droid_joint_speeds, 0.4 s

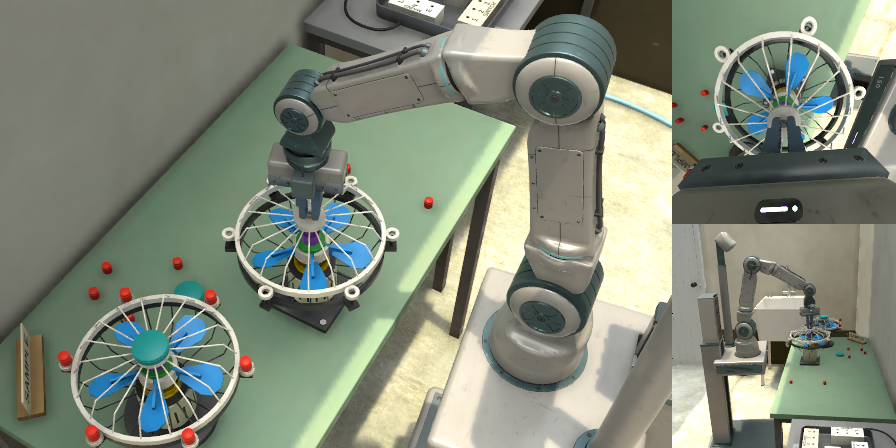R joints 6 4 5 118 -1 58 -102, 445 -3 230, 0 0 -100, -98 -20 0, 9. Torso joints 481. Base. Camera 97 746 1199, 24 -59 -77, -93 -37 0

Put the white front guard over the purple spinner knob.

[0.00, 0.05, 0.00, 0.07, -0.01, -0.12, 0.01, 1.00, 0.000, 0.000, 0.000, 0.000]
